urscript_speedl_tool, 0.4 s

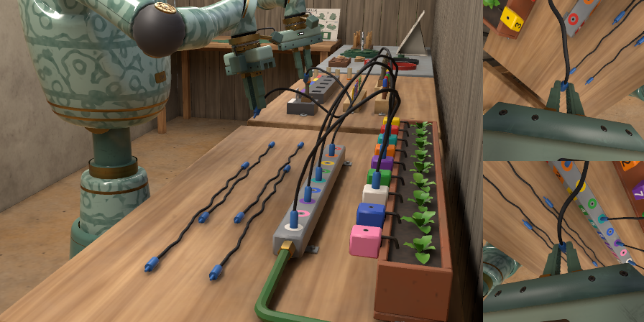R 36 258 1296, 20 97 -9, 69 -21 -69, 12. L 171 231 1574, 20 98 -4, -96 19 -19, 12. Base. Camera 439, 0 29 96, 100 0 0

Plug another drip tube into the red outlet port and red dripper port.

speedl(in_tool([0.201, 0.040, 0.017, -0.03, 0.54, 0.40]), a=5) # right
rq_move(254) # right
speedl(in_tool([0.160, -0.136, -0.002, 0.04, 0.55, -0.39]), a=5) # left
rq_move(254) # left
set_base([0.000, 0.000, 0.000])
